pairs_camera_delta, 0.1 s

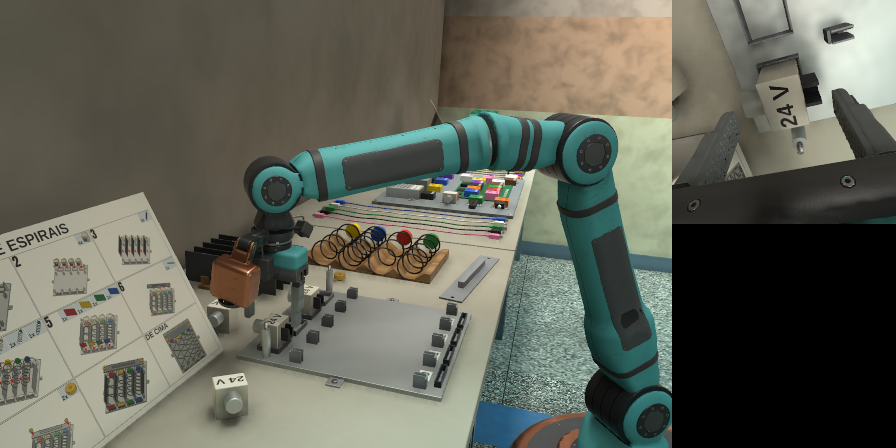R -108 153 1016, -3 96 27, 93 12 -35, 78. Base. Camera 1348, 2 -96 -27

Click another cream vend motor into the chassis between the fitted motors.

position x=-11 y=-7 z=-56 rotation rx=-0.3 ry=+13.5 rz=+3.8 | base forward=+0 left=+0 turn_left=+0.0
